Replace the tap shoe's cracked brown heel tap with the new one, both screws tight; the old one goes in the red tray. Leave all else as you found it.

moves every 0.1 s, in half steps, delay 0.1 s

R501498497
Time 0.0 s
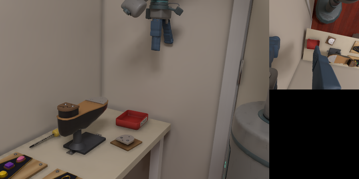C517 R524530485501600500445500417090e575418421

E507504
E524514
E549530
E578548
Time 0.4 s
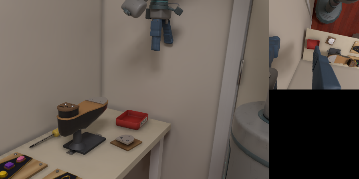C517 R524530485501600500445500417090e575418421

E606565
E630579
E650591
E663599
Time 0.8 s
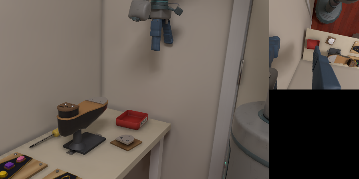C517 R524530485501600500445500417090e575418421

E671603
E671604
E665600
E651592
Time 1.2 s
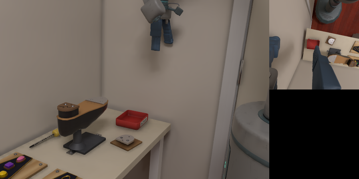C517 R524530485501600500445500417090e575418421

E633581
E609566
E581549
E549530
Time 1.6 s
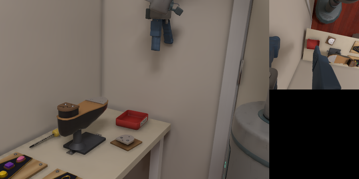C517 R524530485501600500445500417090e575418421

hold
hold
hold
hold
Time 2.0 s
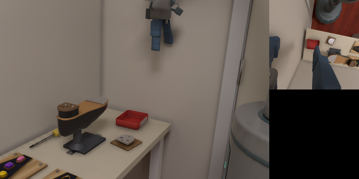C517 R524530485501600500445500417090e575418421

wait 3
R501496497
hold
Re501510497
Re504518495
R502496496e506520494
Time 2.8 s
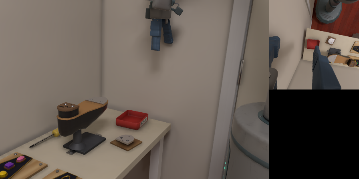C517 R524530485501600500445500417090e576418421

Re506520494
Re506524494
Re504530492
Re506532491
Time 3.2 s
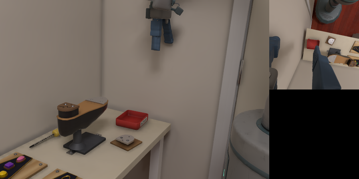C517 R524530485501600500445500417090e577423419

Re506534491
Re506536491
Re506538491
Re506538491
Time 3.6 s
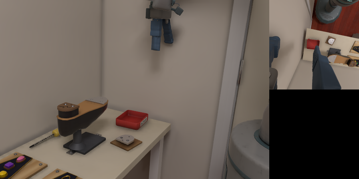C517 R524530485500600500445500417090e579430416

Re504538492
Re506538494
R502496496e506538494
Re504538495
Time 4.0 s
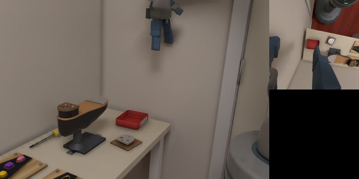C517 R524530486500600500445500417090e581438414

Re502538496
Re502540496
R501500497e502542496
Re502542496
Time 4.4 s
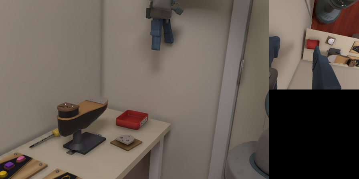C517 R524530486501600500445500417090e582446413

Re502540499
Re500534500
Re500526500
Re500520500
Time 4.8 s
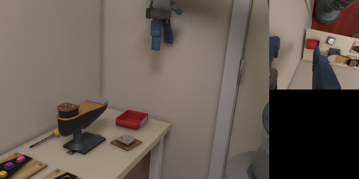C517 R524530485501600500445500417090e583454412

R502500496e498516501
Re498512501
hold
hold
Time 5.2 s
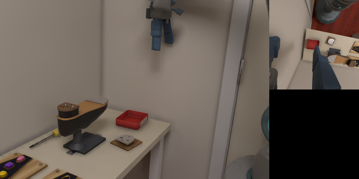C517 R524530485501600500445500417090e583457411

hold
R478498493498496501500
R452500486497490502460
R421516477489464509460
R400534470480436519460
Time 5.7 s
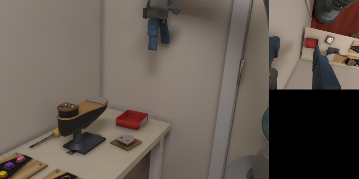C517 R519530484500600498447499415090e581458413

R387550468475420528466
R384558466475416533500
R385562467479418537500
R387564466481422540500
